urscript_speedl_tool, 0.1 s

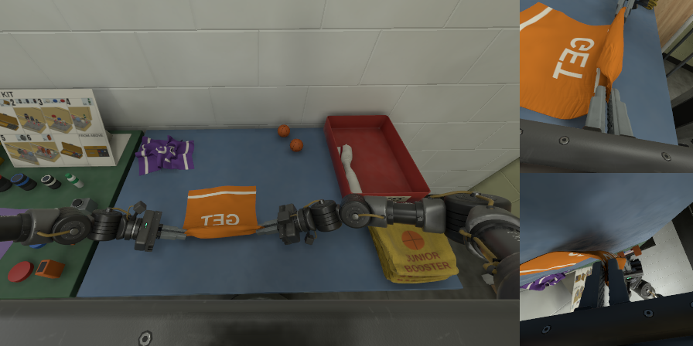R 2 654 247, -89 45 -3, -5 -17 -98, 7. L -244 654 232, 89 45 3, 11 -16 -98, 5. Base. Head 0 54. Camera 1510, 0 81 58, 100 0 0

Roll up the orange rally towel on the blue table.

speedl(in_tool([-0.008, 0.003, -0.008, -0.01, -0.07, 1.91]), a=5) # right
rq_move(236) # right
speedl(in_tool([0.010, -0.004, -0.010, -0.08, 0.06, -2.02]), a=5) # left
rq_move(239) # left
set_base([0.000, 0.000, 0.00])
set_head([0.00, 0.00])
